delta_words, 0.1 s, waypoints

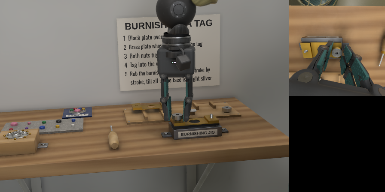R 66 276 951, 0 100 0, -99 0 16, 30. Camera 334, -1 24 97, 100 3 0

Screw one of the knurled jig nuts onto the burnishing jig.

R right 0 ccw 27 open 1
